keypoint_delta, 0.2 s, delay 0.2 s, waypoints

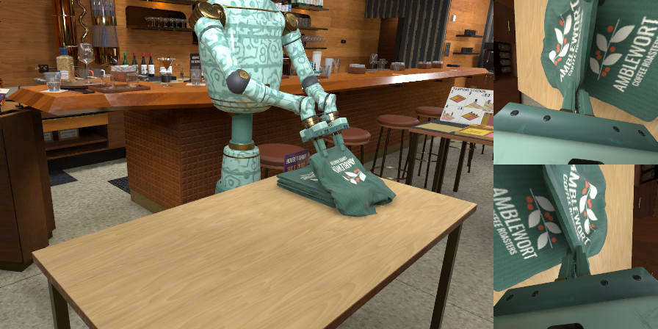R 318 422 1517, 39 87 -31, 61 -49 -62, 5. L 409 423 1613, 28 88 -39, -60 48 64, 5. Base. Camera 597, 1 30 95, 100 -3 0

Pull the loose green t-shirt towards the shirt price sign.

R484518515491506511487513515 L484519516491504510487512515 B500500500
